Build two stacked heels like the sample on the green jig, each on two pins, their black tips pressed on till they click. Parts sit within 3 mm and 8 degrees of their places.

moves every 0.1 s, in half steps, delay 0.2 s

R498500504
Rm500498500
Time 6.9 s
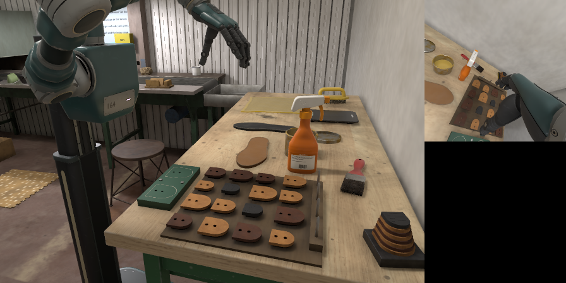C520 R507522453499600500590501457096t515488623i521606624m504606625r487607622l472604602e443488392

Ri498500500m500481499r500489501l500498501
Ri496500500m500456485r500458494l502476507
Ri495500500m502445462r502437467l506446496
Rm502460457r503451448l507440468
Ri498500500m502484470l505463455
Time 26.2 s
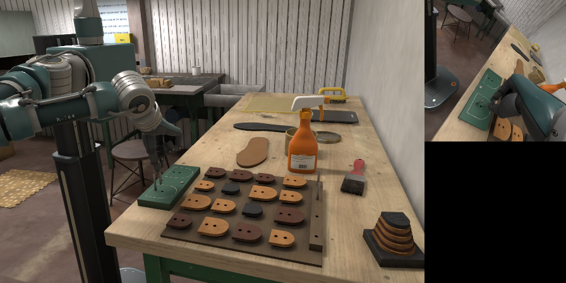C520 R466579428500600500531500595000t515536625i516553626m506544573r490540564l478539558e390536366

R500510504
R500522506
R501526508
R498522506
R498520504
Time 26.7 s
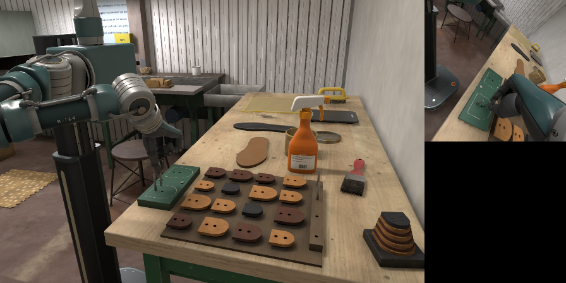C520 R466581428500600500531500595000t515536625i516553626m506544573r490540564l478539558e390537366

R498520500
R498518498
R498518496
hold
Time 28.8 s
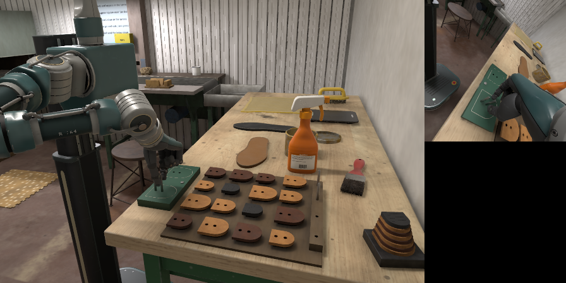C520 R466588428500600500531500595008t515529625i515561626m506544573r490540565l478539559e390539366

R498478504
R506458502500502500500t500498500i499503500
R540456495500512500500e526486496
R576470491500522500500
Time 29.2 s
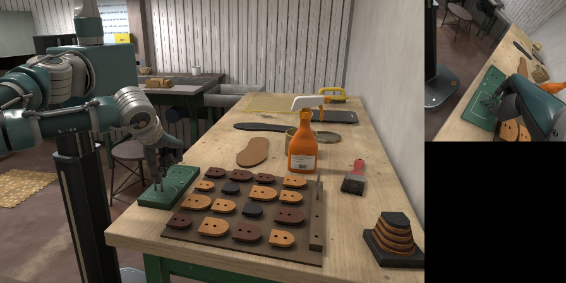C520 R466585428500600500531500595007t515531625i516562625m506544574r490540566l479539559e390538366

R601486487500530500500i500501500
R609496484500530500500
R611498482500530500500
R609498484500530498500
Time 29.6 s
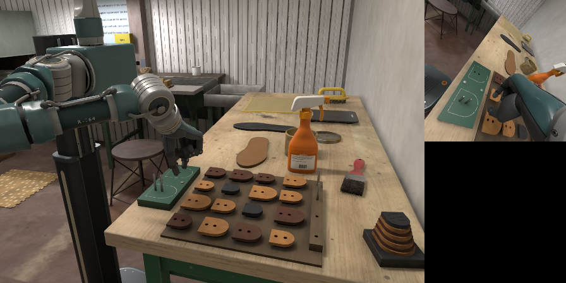C520 R481580426500600500546500589010t515529624i515565625m506544574r490540566l479539559e399537366

R609498484498532498500e575498513
R609500484498532498500
R611500482498532498500
R611502482500530498500
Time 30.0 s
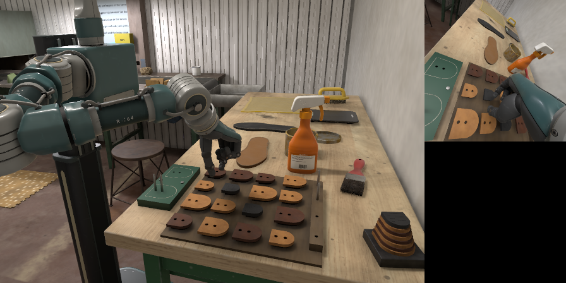C520 R504580422499600500563500578010t515529624i515565625m506544574r490540566l479539559e415539367

R611500482500530498500
R611500484498530498500e576492533
R611500484498532498500
R609500484498532498500
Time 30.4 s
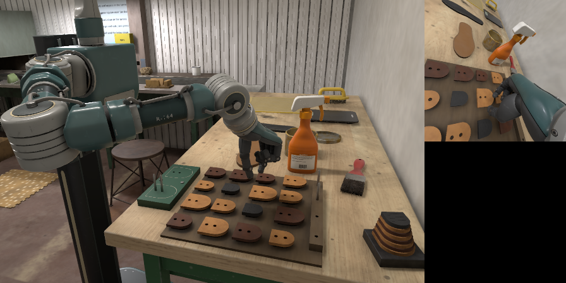C520 R526580418499600501578500563010t515529624i515565625m506544574r490540566l479539559e431539372

R609500482498532498500
R603500483498530498500
R585500486498530498500
R560500492498530498500
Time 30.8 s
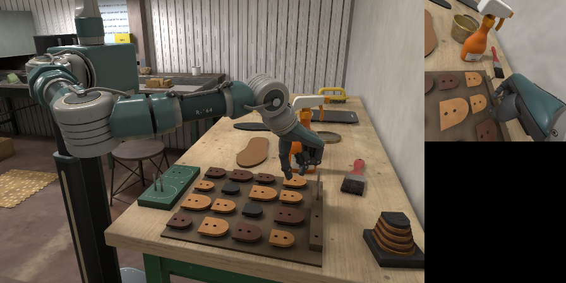C520 R549580415499600501590501544010t515529624i515565625m506544574r490540566l479539559e447537381

R532498496498520498500
Re507494508
hold
R498500502500500498500
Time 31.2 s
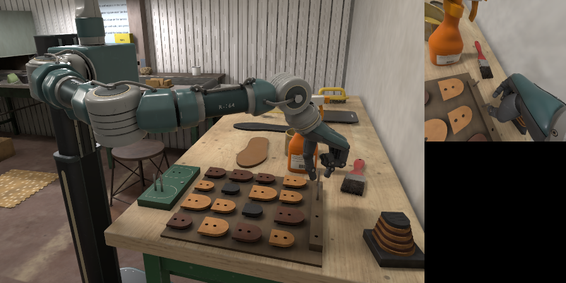C520 R560581413499600500596501529010t515529624i515565625m506544574r490540566l479539559e456536389

hold
hold
R496514504t500501500
R496528502t500502500i500499500r500500499
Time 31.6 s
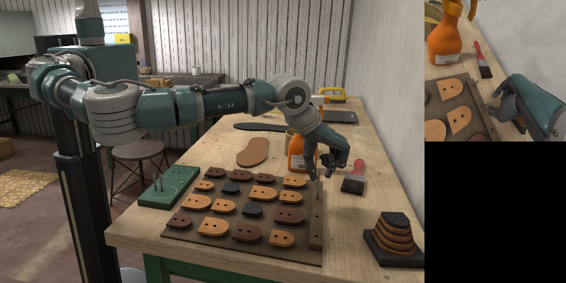C520 R560581413500600500596500529010t515529624i515565625m506544574r490540566l479539559e456535389

R496538502r500501500
R498532502
R498520504t500501500m500500499r500500499l500500499
Rm500500501r500499500l500500501
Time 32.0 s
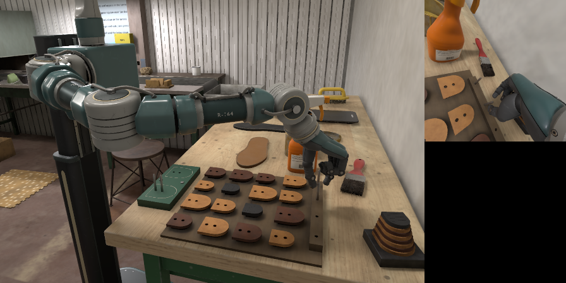C520 R560586413500600500596500529008t515530624i515564625m506544574r490540566l479539559e456538388

Rt500501500m499500500r500500499l500500499
R498498502t500502500i500499500m500500501r500500501l500500501
Rt500505500i500496500
hold
Rt500505500i500496500
Rt500505500i501496500
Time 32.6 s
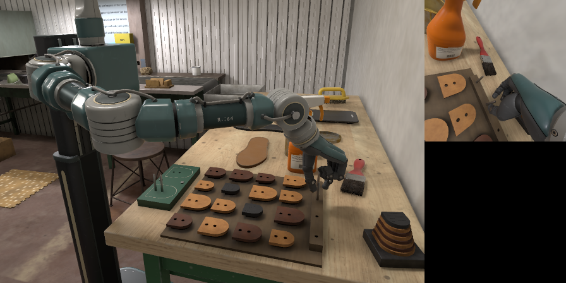C520 R560588413500600500596500529005t515533624i515563625m506544574r490540566l479539560e456539389

Rt500504500i501496500
Rt500505500i501496500
Rt500501499i500499499l500500499
Rt500501499i500499499m500500499r500500499
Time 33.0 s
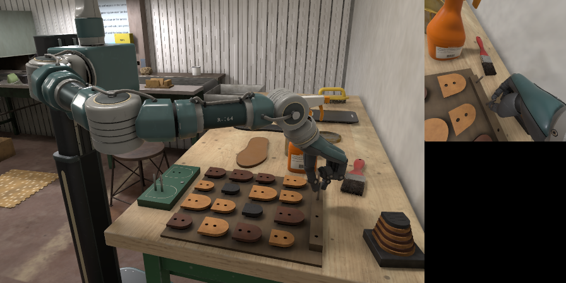C520 R560588413500600500596500529000t515539625i516558625m507544574r490540566l479539560e456539389

Rm500500498
Rr500500499l501500499
Rr500500499
hold
hold
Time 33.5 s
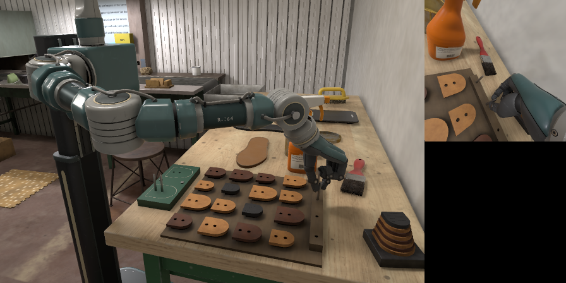C520 R560588413500600500596500529000t515539624i516558625m507544573r490540565l479539559e456539389

R496498502
R492496503
R492484503
R496470502500498500500
R498460504500486500500
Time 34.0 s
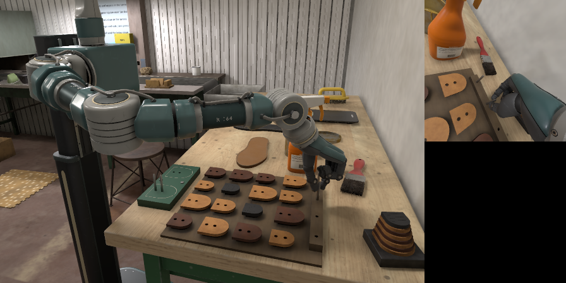C520 R559588413500600500596500529000t515539624i516558625m507544573r490540565l479539558e455539388

R492458507500474500500
R471458516500468502500
R448460526500466502500e474486478
R421470540500466500500e457490463
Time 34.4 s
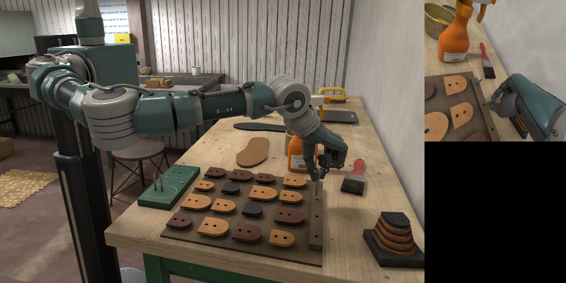C520 R558580413500600500592500540000t515539624i516558625m507544573r490540565l479539558e455537388

R403478549500466500500
R393488554500466502500
R394488556500464502500
R394490556500464502500
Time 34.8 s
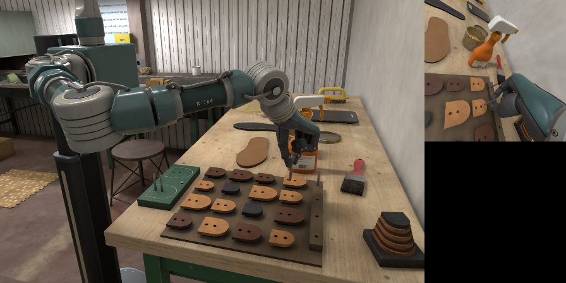C520 R542575421500600500580500560000t515539624i516558625m507544573r490540565l479539558e447535381

R394488556502466502500e448500472
R393490554502466502500
R393490554500466502500
R394492556500466502500
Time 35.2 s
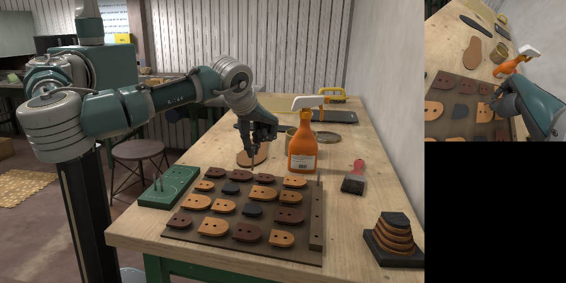C520 R520572431500600500563500578000t515539624i516558625m507544573r490540565l479539558e436536375

R394494556500466502500
R394496556500464502500e463504487
R393498554500466502500e465500488
R394500556502478502500e459496487
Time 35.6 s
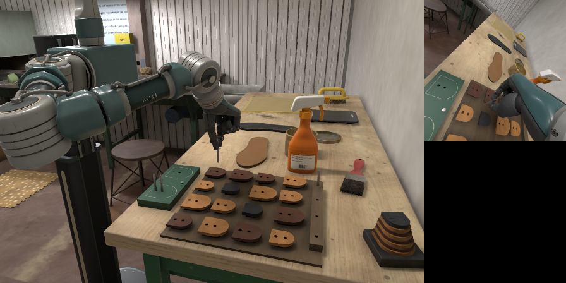C520 R499571441500600500543500590000t515539624i516558625m507544573r490540565l479539558e427537371

R395502553
R407516549t501501500
R425530539
R454542525
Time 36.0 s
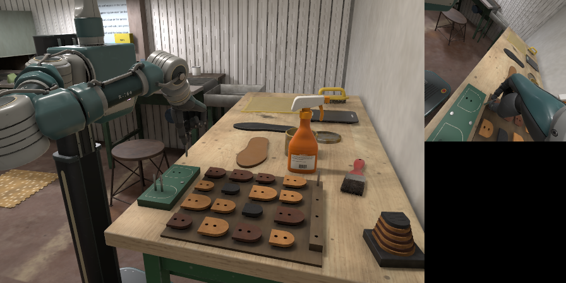C520 R478571451500600500531500595000t515539624i516558625m507544573r490540565l479539558e419536368

R479538513
R494526506
Rt500502499
R500500502
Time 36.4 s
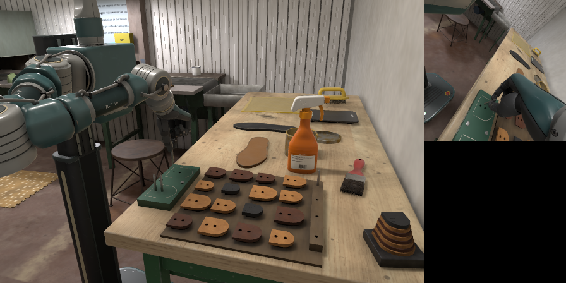C520 R470578455500600500531500595000t516539625i516558625m507544573r490540565l479539558e415539368

hold
hold
hold
Rt499501500
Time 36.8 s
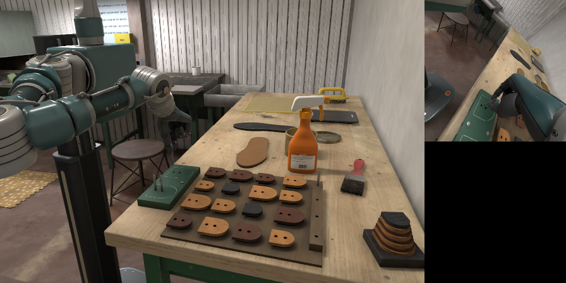C520 R470579455500600501531500595000t516539624i516558625m507544573r490540565l479539558e414540368

R500500502
hold
hold
hold
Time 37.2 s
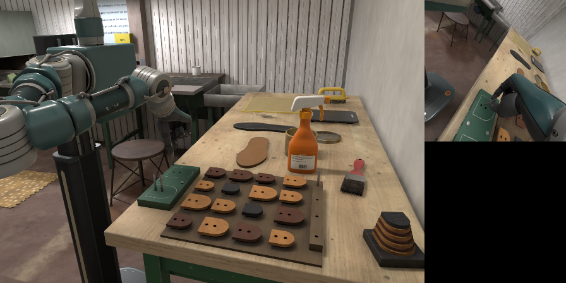C520 R470579454500600501531500595000t515539624i516558625m507544573r490540565l479539558e414540368

R498512504
R498522504
R498526506
R498522504
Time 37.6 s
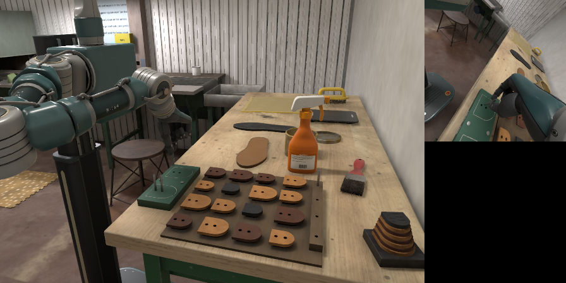C520 R470580455500600501531500595000t515539624i516558625m507544573r490540565l479539558e414540368

R498520504
R498520502t501501500
R498520500
R498520500
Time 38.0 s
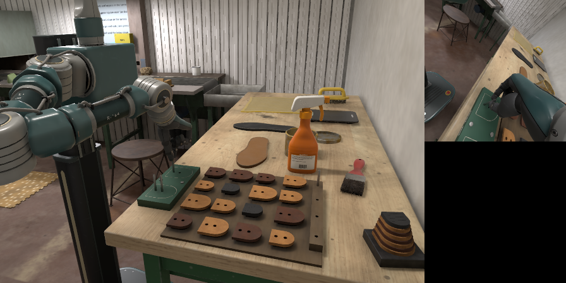C520 R470585455500600501531499595000t515539624i516558625m507544573r490540565l479539558e414543368

R498512500t500502499
hold
hold
hold
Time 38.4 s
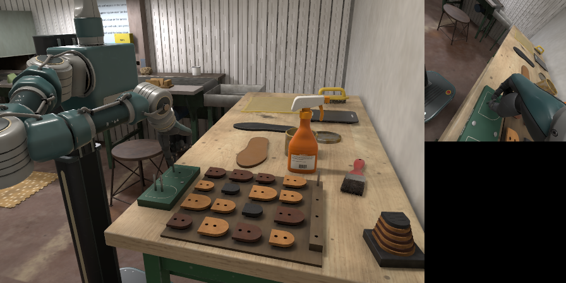C520 R470588454500600501531499595000t516539624i516558625m507544573r490540565l479539558e413544368

R500500504
R500500506t500501500
Rt500501500i500499500
Rt500499500i500501500
Ri500502500
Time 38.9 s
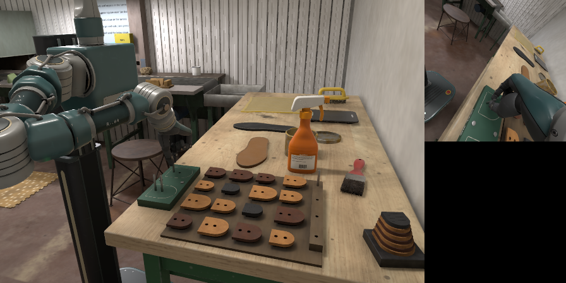C520 R470588455500600501531499595000t515539624i516558625m507544573r490540565l479539558e413544368

Rt500498500i500503500
Rt500497500
Rt500494500i499503500m500500501r500500501
Rl500500501
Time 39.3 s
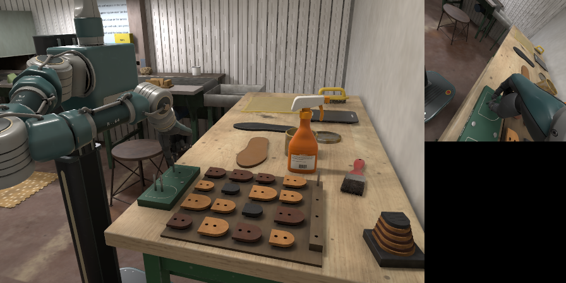C520 R470588455500600501531499595000t515538624i516559625m507544573r490540565l479539558e413544368

hold
hold
R498496502m500500501
R500476502
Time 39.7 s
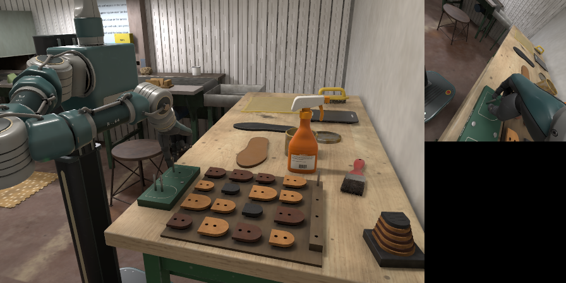C520 R470588455500600501531499595006t515532624i515562625m507544574r490540566l479539559e413544368

R506456502498502500500t500497500i500503500e508476497
R542456493498512498500e522472500
R579472482500522500500
R604488473500530500500
